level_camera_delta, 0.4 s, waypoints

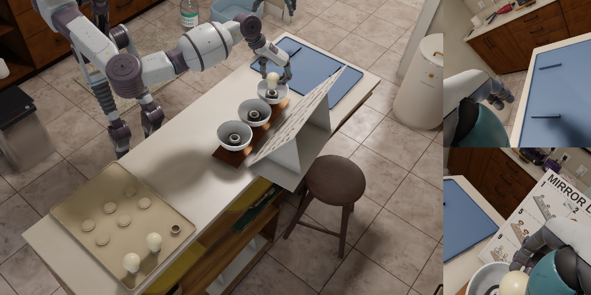R 197 1099 1240, -2 100 4, 94 3 -33, 42, tips 21 25 153, 33 87 155, 8 87 155. L 224 1072 1639, 0 100 0, -99 0 14, 119, tips 22 22 148, 30 -138 149, 6 -138 150. Camera 1267, 0 78 63, 100 0 0

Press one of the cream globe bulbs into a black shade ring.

R505515500500500500485t502530493i498485497m500486495 L500500500500500500500t499501501
